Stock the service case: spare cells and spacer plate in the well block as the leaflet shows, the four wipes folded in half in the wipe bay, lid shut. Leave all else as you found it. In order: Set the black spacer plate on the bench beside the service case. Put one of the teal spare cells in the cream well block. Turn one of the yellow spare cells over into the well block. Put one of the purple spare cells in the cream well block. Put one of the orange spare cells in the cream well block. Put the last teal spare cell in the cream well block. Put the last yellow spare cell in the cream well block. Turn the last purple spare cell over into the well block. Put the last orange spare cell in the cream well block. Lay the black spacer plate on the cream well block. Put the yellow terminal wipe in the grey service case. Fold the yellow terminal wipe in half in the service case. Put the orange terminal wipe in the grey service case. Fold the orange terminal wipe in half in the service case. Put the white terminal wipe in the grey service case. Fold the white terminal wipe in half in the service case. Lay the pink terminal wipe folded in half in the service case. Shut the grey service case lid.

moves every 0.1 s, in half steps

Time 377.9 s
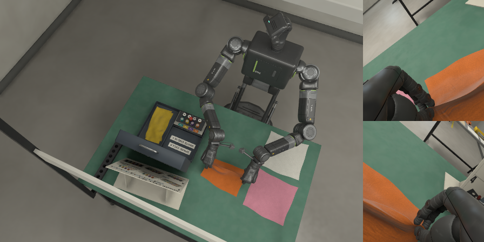C563 R546920393501600498457498410000t516540623i524553625m506553624r489543556l478542551e539878494 L593920371492600502542501591000t517465624i524453625m507453625r490457556l478458551e679878428

R504444507 L504446507e507476487
R503442506 L501442507
R503442506 L501442507
R504444507 L504444507
R501446507 L503448506
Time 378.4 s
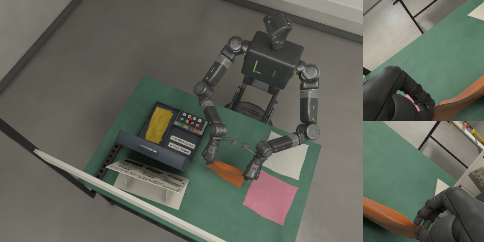C563 R547906394502600498457498410000t516540623i524553625m506553624r489543556l478542551e537873493 L594906372492600502542501591000t517465624i524453625m507453625r490457556l478458551e680872425

R503456506 L503454506
R501470504 L501468504
R503480503 L500480503
R501490504 L500490503
R501494501
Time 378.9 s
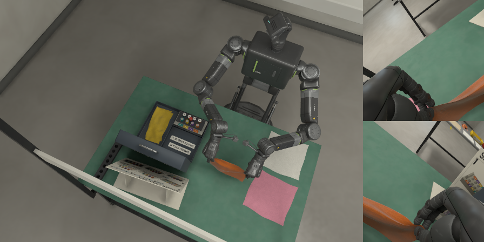C563 R547898395502600498457499410000t516540623i524553625m506553624r489543556l478542551e536870492 L595898373492600502542501591000t517465624i524453625m507453625r490457556l478458551e680869424

hold
hold
R500498503
hold
R499498504
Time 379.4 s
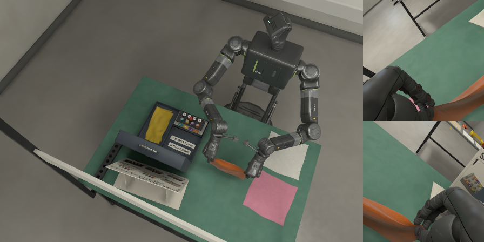C563 R547898395502600498457499410000t516540623i524553625m506553624r489543556l478542551e536870492 L595898373492600502542501591000t517465624i524453625m507453625r490457556l478458551e680869424

R499498504
hold
hold
hold
hold
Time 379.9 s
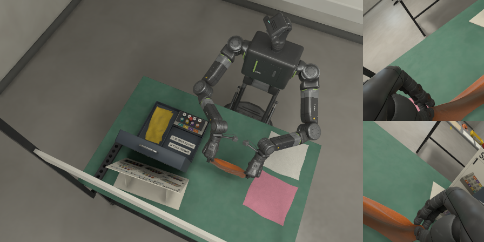C563 R547898395502600498457499410000t516540623i524553625m506553624r489543556l478542551e536870493 L595898373493600502542501591000t517465624i524453625m507453625r490457556l478458551e680869424

hold
hold
hold
hold
hold
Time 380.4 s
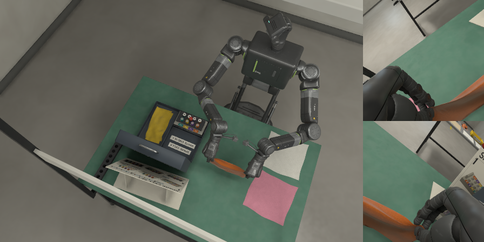C563 R547898395502600498457499410000t516540623i524553625m506553624r489543556l478542551e536870493 L595898373493600502542501591000t517465624i524453625m507453625r490457556l478458551e680869424

hold
hold
hold
hold
hold
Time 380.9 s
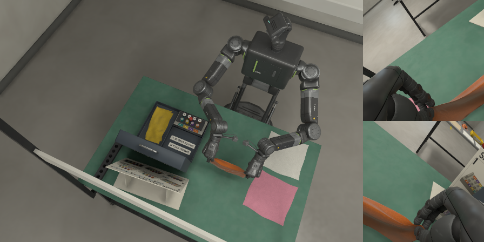C563 R547898395502600498457499410000t516540623i524553625m506553624r489543556l478542551e536870493 L595898373493600502542501591000t517465624i524453625m507453625r490457556l478458551e680869424

hold
hold
hold
hold
hold
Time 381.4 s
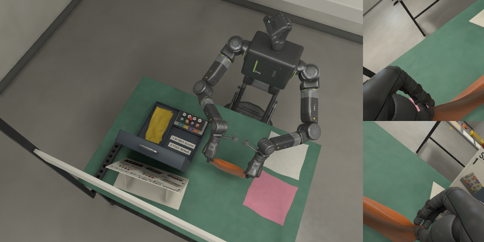C563 R547898395502600498457499410000t516540623i524553625m506553624r489543556l478542551e536870493 L595898373492600502542501591000t517465624i524453625m507453625r490457556l478458551e680869424

hold
hold
hold
hold
hold
hold
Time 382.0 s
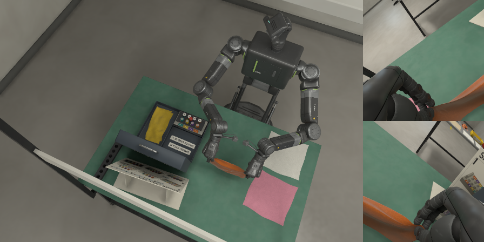C563 R547898395502600498457499410000t516540623i524553625m506553624r489543556l478542551e536870493 L595898373492600502542501591000t517465624i524453625m507453625r490457556l478458551e680869424

hold
hold
R501496510 L504496510
R504494521e486498511 L508492520
R510490538501500501500 L514488534499500499500
R514486554 L519484548
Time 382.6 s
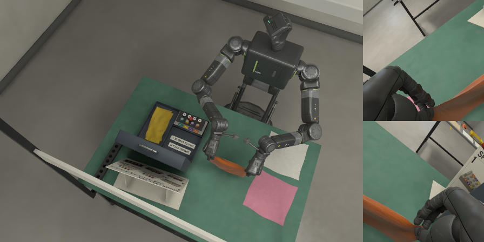C563 R548897399501600498457499409000t516540623i524553625m506553624r489543556l478542551e533871495 L596897377493600502542501591000t517465624i524453625m507453625r490457556l478458551e683870424

R519484565501502501500 L523484561499502499500
R521480572 L525482568500502497500e533500502
R522480577 L526480572e530498502
R522482577501502501500 L525480571e527500502
R522482577i498495499 L528482571500502497500
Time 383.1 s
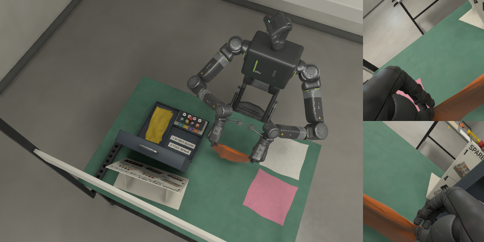C563 R554892419500600498456498410000t516540623i524553625m506553624r489543556l478542551e526874505 L603892395494600501543502590000t517465624i524452625m507453625r490457556l478458551e691871425

R522482577 L528482571
R523480575501502501500 L526482570
R525482574i499494498m500496499 L525482571501502499500
R521484567t500508498 L523482564
R516486557e483488517 L519486554
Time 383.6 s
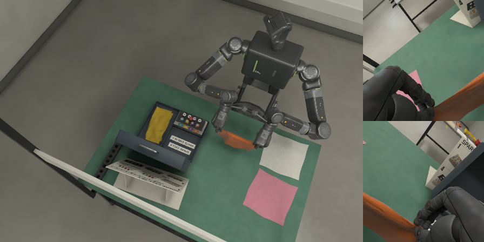C563 R560888437499600498455497411000t516539623i523553625m506553625r489543556l478542551e523877511 L609888412495600501545502589000t517465624i525452625m507453625r490457556l478458551e695872426

R512490541t500509497m500496498e480478511 L514490537
R508492526t500509497i498493498m500495498e486480506 L508492523
R503496511501502499500e493488501 L504494510
Re499498501
R499498501t500510497 L501500501
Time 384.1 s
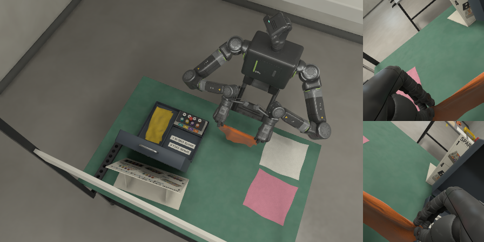C563 R562887444500600498455498411000t516539624i524552626m507552625r489543556l478542551e519873513 L612886419495600501545501589000t517465624i525452625m507453625r490457556l478458551e695872426

Rm499495497
hold
Ri499493497
hold
Rm500495498
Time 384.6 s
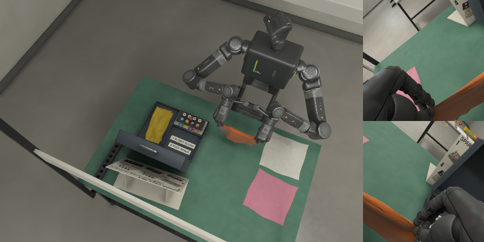C563 R562886444500600499455499411000t517539624i524552626m506552625r489543556l478542551e520873513 L612886420495600501545501589000t517465624i525452625m507453625r490457556l478458551e695872426

hold
hold
hold
hold
hold
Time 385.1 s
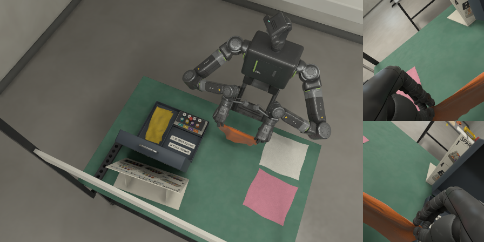C563 R562886444500600499454499411000t517539624i525552626m506552625r489543556l478542551e520873513 L612886419495600501545501589000t517465624i525452625m507453625r490457556l478458551e695872426

hold
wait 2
B500498500
B499494500
B498489500
R497498506 L499496504 B497484500
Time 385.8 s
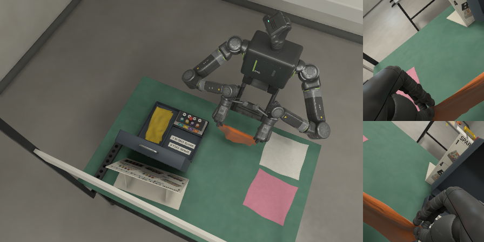C563 R561886445499600499455499411000t517539624i525552626m506552625r489543556l478542551e518873515 L610886420495600501545501589000t517465624i525452625m507453625r490457556l478458551e693872427

B497478499
B496473499
B495468499
B495464500
B495460499
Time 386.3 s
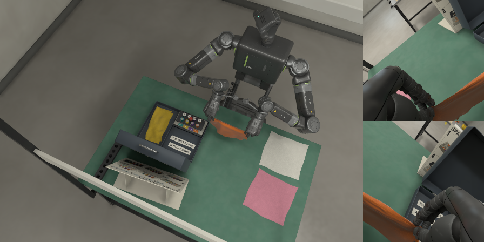C563 R547886455499600499454499411000t517539624i525552626m506552625r489543556l478542551e505873524 L597886430495600501545501589000t517465624i525452625m507453625r490457556l478458551e680872436

B493456499
B492452499
B492448499
B492444499
B492441499
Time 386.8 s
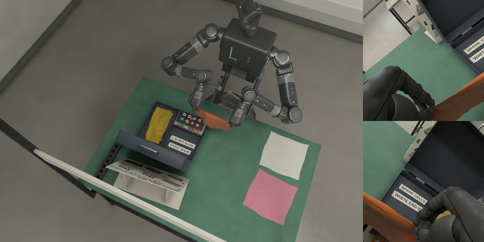C563 R525886472499600499454499411000t517539624i525552626m506552625r489543556l478542551e482873541 L574886446495600501545501589000t517465624i525452625m507453625r490457556l478458551e657872452

B491439499
B490436499
B490435499
B490433498
B490432498
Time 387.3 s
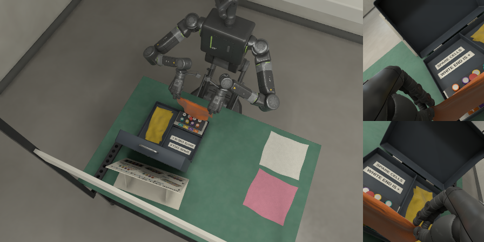C563 R495886493499600499454499411000t517539624i525552626m506552625r489543556l478542551e453873563 L544886468495600501546501589000t517465624i525452625m507453625r490457556l478458551e628872473

B490432499
B490430499
B489431498
B489431498
B490432499
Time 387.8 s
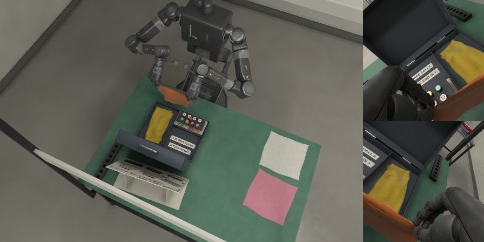C563 R463886517500600499453499412000t517539624i525552626m506552625r489543556l478542551e422873586 L512886491495600501546501589000t517465624i525452625m507453625r490457556l478458551e596872496

B491434499
B490435499
B490437499
B491439499
B492443499
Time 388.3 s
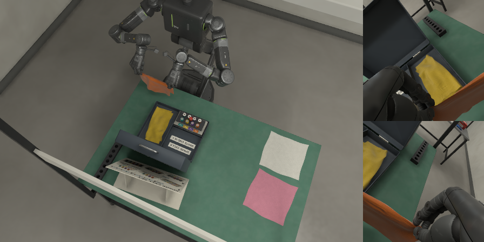C563 R436886536500600499453499412000t517539624i525552626m506552625r489543556l478542551e393873608 L486886510495600501547501588000t517465624i525452625m507453625r490457556l478458551e567872517

B492446499
B492449499
B493453499
B493456499
B494461499
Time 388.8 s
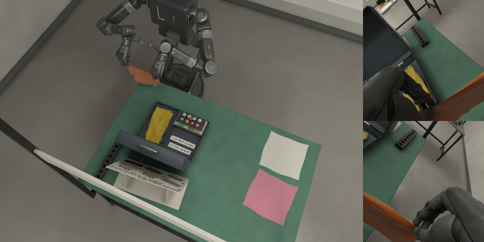C563 R411886555500600499452499412000t517539624i525552626m506552625r489543556l478542551e371873625 L460886529495600501547501588000t517465624i525452625m507453625r490457556l478458551e544872533

B495465499
B496470499
B496474499
B497479500
B498485500
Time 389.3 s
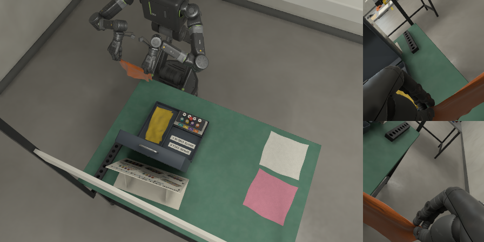C563 R398886565500600499452499412000t517539624i525552626m506552625r489543556l478542551e358873635 L447886539495600501547501588000t517465624i525452625m507453625r490457556l478458551e531872543

B498491500
B499495500
B501497502
B502495508
B504489515
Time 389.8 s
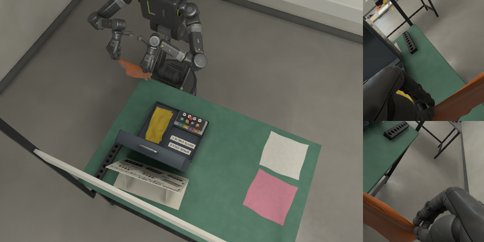C563 R396886566499600499453499412000t517539624i525552626m506552625r489543556l478542551e355873636 L446886540495600501546501589000t517465624i525452625m507453625r490457556l478458551e529872545

B506483523
B508478529
B510473536
B512469542
B514465549
